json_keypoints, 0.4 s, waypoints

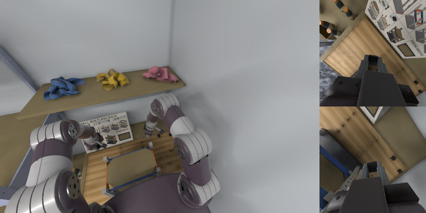R 479 -87 251, 15 16 -98, 85 -53 4, 26. L 495 277 257, 17 13 -98, 60 -80 0, 26. Base. Camera 23 -26 988, 68 -23 -69, -32 -95 0
{"right": {"points": [460.9, -106.3, 367.9, 459.1, -75.3, 249.7, 498.3, -99.6, 251.7]}, "left": {"points": [474.8, 260.9, 374.7, 508.7, 258.1, 257.4, 480.8, 295.0, 257.5]}, "base": [0.0, 0.0, 0.000]}

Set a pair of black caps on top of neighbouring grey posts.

{"right": {"points": [398.8, -92.9, 466.6, 406.3, -75.0, 347.7, 425.6, -79.5, 349.9]}, "left": {"points": [401.3, 250.9, 461.8, 432.5, 241.3, 345.9, 414.3, 249.1, 342.1]}, "base": [0.2, 0.0, 0.000]}
